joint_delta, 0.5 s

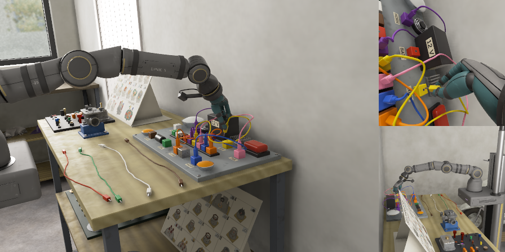R joints 6 72 -12 30 35 45 -60, 727 -66 87, 12 -20 -97, 85 53 -1, 1, tips 10 29 106, 13 47 106, 6 37 57. Torso joints 579. Base. Camera 137 -942 378, 45 85 -26, 87 -48 -6

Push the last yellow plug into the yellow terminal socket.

R462367548796510203360499t502510497i502491497m500500500 B500500500
